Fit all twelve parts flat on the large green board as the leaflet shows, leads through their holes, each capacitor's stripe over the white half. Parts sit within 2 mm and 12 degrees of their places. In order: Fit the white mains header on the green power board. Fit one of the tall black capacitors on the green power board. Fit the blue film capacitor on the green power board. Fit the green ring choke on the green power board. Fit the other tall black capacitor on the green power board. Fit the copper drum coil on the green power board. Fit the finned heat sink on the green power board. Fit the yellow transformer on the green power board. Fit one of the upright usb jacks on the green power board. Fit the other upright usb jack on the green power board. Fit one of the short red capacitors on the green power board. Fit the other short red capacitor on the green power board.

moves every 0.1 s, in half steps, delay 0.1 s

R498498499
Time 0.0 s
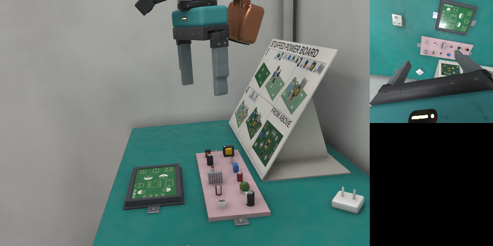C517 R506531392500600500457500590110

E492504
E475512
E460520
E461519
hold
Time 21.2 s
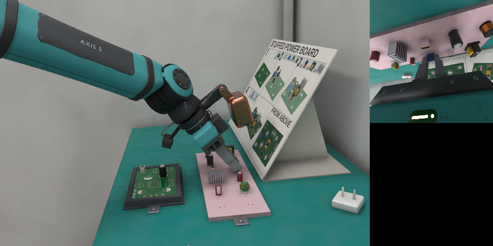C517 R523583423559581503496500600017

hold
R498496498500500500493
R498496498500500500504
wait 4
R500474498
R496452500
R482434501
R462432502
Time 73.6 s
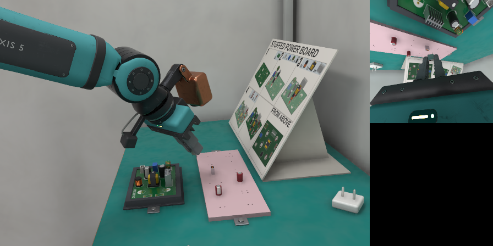C517 R498570417540580545424501565014

R422500446500428500500
R421502443500424500500
R419508442501424502500
R425514447501428502500
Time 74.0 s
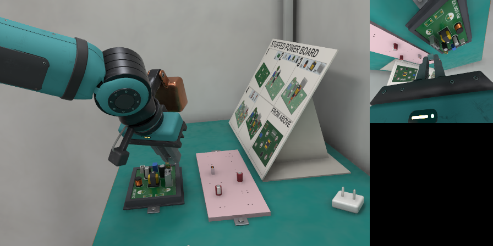C517 R485570408519580557404501530014

R433522452501436502500
R448530464500452502500
R463536474500466502500
R477536485498480502500
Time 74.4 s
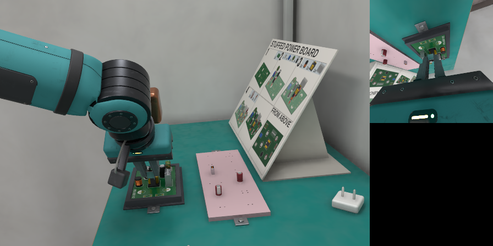C517 R476575401500579561400501500014

R490530492
R496520496
R498510498
hold
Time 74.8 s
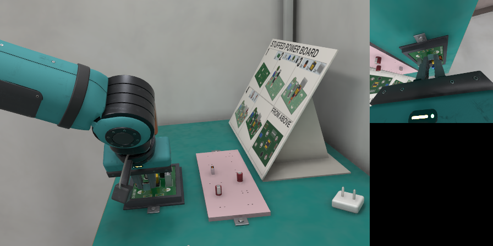C517 R475579400497580560400500495014

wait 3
R498498500
hold
hold
R496502500
R496504500498500500500
R496506500
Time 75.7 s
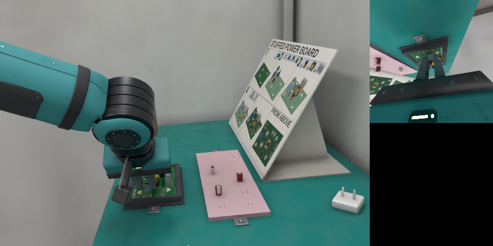C517 R475580400497580560400500495014

R498506500
R498506500
R498506500
R498506500
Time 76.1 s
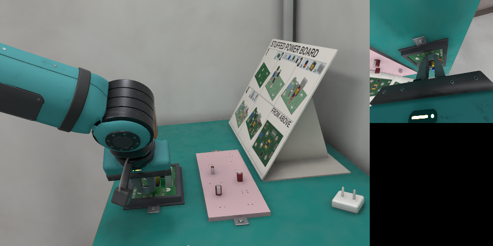C517 R475581401497580559400500495014

R498508500
hold
hold
R500502498
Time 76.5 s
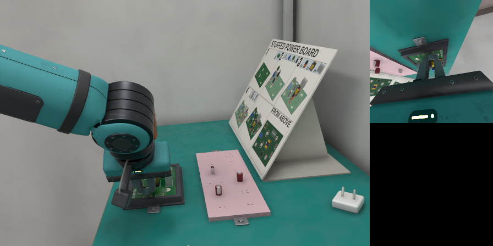C517 R475581401497580560400500495014

R500494498
hold
hold
R498496500
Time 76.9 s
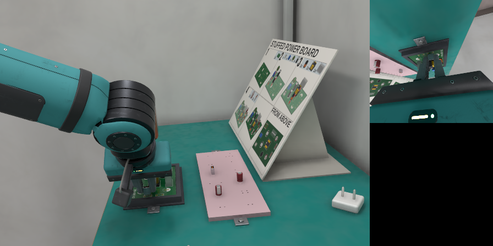C517 R475581400497580559400500495014

hold
R498502500
R498504500
R498506498
R498508498
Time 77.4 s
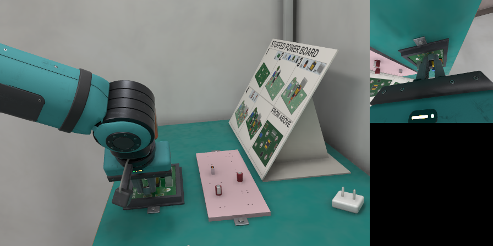C517 R475581401497580559400500495014

hold
hold
hold
R498500500500500500510
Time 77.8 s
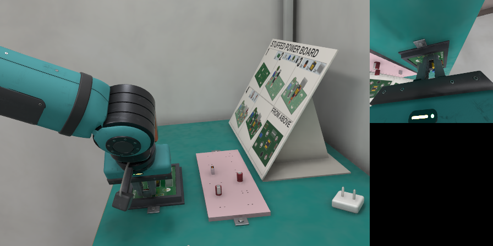C517 R475582400497580559400500495014

R498500500500500500504
hold
hold
hold
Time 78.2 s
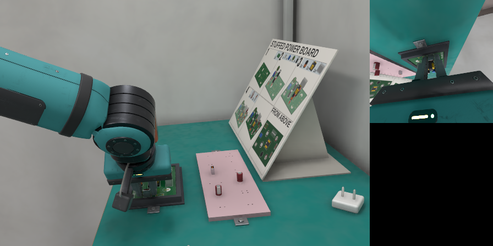C517 R475583400497580559400500495018

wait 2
R500474500
R500454500
R498442500
R500446500
R516460511
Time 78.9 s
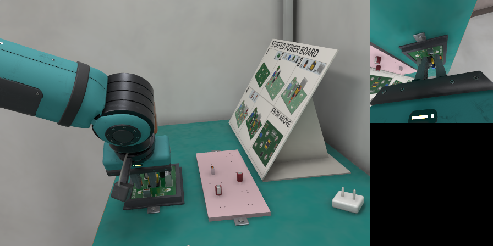C517 R475576400497580559400500495018

R537474524
R564484543498500500500
R589486560
R609490573
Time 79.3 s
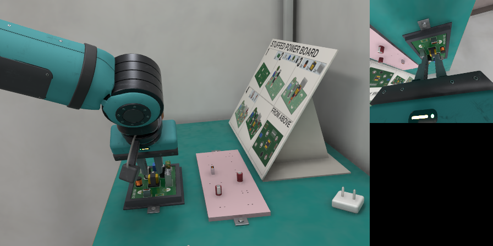C517 R482572405497581559400500495018

R618496582498500500500
R612508578
R599518569498500498500
R574526550
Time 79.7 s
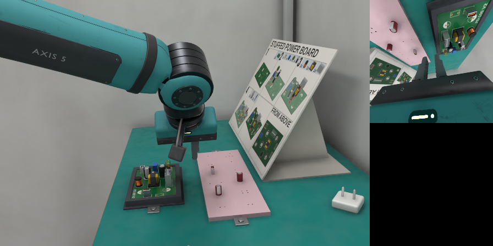C517 R501572418497582558400499495018

R548526533
R525520517
hold
hold
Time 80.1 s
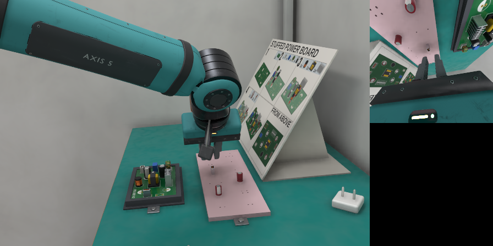C517 R509576424497582557400500495018

hold
R500512498
R500526498
R498532500
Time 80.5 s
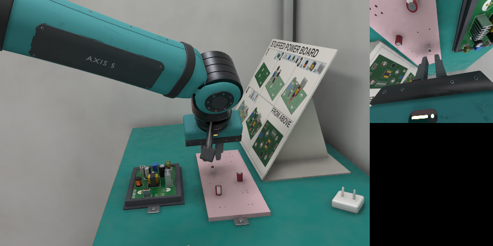C517 R509578424498582557400500495018

R498528500
R498520500
R498514498
hold
